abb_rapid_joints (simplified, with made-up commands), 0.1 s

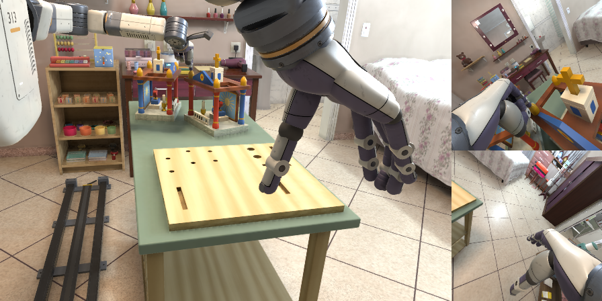R joints 5 110 -3 116 -89 51 -149, 479 -425 286, 0 1 -100, 100 0 0, 96, tips 15 -12 123, 21 106 124, 4 106 125, -13 107 122, -28 104 102. L joints 71 80 -76 95 28 -85 99, 529 638 212, 20 33 -92, -20 -91 -36, 0, tips 21 -44 80, 16 -56 127, 6 -43 74, -10 -40 66, -22 -39 59. Torso joints 672. Base. Camera 294 -704 439, 26 89 -38, 96 -26 5
T_ROB_R: MoveAbsJ [5.0,110.1,-2.5,116.0,-88.9,50.6,-149.0], v10, fine, tool0;
T_ROB_R: g_MoveTo 96.0;
T_ROB_R: Set_thumb [14.9,-12.0,123.1];
T_ROB_R: Set_index [21.1,105.6,124.2];
T_ROB_R: Set_middle [3.9,106.3,125.3];
T_ROB_R: Set_ring [-12.6,106.7,121.6];
T_ROB_R: Set_little [-28.1,104.4,102.2];
T_ROB_L: MoveAbsJ [71.3,79.7,-76.0,95.4,27.8,-84.8,99.0], v10, fine, tool0;
T_ROB_L: g_MoveTo 0.0;
T_ROB_L: Set_thumb [21.4,-44.5,80.0];
T_ROB_L: Set_index [15.9,-56.1,126.8];
T_ROB_L: Set_middle [6.1,-43.4,74.1];
T_ROB_L: Set_ring [-9.9,-39.8,65.9];
T_ROB_L: Set_little [-22.4,-38.7,59.4];
Set_torso [671.9];
Set_base [0.0,0.0,0.0];

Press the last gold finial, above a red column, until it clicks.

T_ROB_R: MoveAbsJ [3.5,110.6,-1.0,115.9,-88.7,50.6,-148.5], v60, fine, tool0;
T_ROB_L: MoveAbsJ [72.2,79.5,-76.5,94.1,30.2,-84.5,96.8], v80, fine, tool0;
T_ROB_L: Set_thumb [22.0,-43.9,80.3];
T_ROB_L: Set_index [18.0,-41.9,122.1];
T_ROB_L: Set_middle [6.1,-43.4,74.0];
T_ROB_L: Set_ring [-9.9,-39.8,65.8];
T_ROB_L: Set_little [-22.4,-38.7,59.3];
Set_base [0.0,0.2,0.0];
